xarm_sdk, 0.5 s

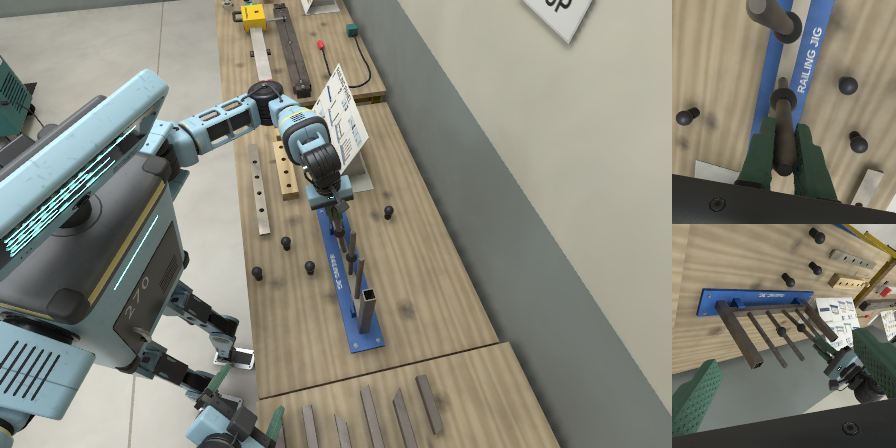R 410 -191 381, -3 76 -65, -85 33 42, 110. L 458 301 261, 15 3 -99, -90 -41 -14, 16. Base. Camera 578 -290 1088, -11 56 -82, 98 20 0
right.set_servo_cartesian([409.7, -191.2, 380.8, 147.1, 39.6, -133.4])
right.set_gripper_position(850)
left.set_servo_cartesian([457.8, 300.5, 261.4, -171.7, -2.1, -65.8])
left.set_gripper_position(122)
base.move(0.0, 0.0, 0.0)

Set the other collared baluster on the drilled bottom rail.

right.set_servo_cartesian([409.5, -191.6, 380.8, 147.1, 39.6, -133.4])
left.set_servo_cartesian([484.8, 312.5, 251.7, -179.3, -1.9, -65.5])
left.set_gripper_position(0)
base.move(0.1, 0.2, 0.0)
